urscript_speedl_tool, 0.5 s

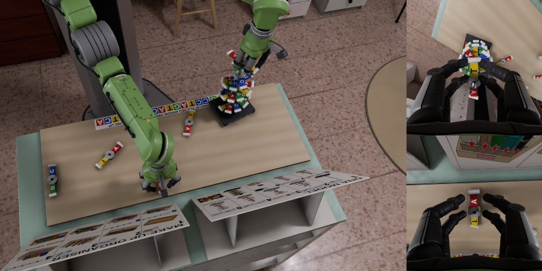R -73 1020 414, -1 100 4, -96 0 -27, 32, tips 18 -24 147, 18 24 147, -18 24 147, -18 -24 147. L 185 795 698, -2 100 7, -68 4 -74, 18, tips 18 16 146, 18 -18 146, -18 -17 146, -18 17 146. Base. Camera 1063, 5 87 50, 100 -6 0

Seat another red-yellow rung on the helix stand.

speedl(in_tool([0.002, 0.001, 0.028, 0.00, 0.00, 0.00]), a=5) # right
rq_move(190) # right
set_thumb([0.000, 0.000, 0.000]) # right
set_index([0.000, 0.000, 0.000]) # right
set_middle([0.000, 0.000, 0.000]) # right
set_ring([0.000, 0.000, 0.000]) # right
speedl(in_tool([0.001, 0.002, 0.069, 0.00, 0.06, 0.00]), a=5) # left
rq_move(250) # left
set_thumb([0.002, 0.004, 0.001]) # left
set_index([-0.002, -0.002, 0.001]) # left
set_middle([-0.002, -0.004, 0.004]) # left
set_ring([-0.002, 0.003, 0.002]) # left
set_base([0.000, 0.000, 0.000])
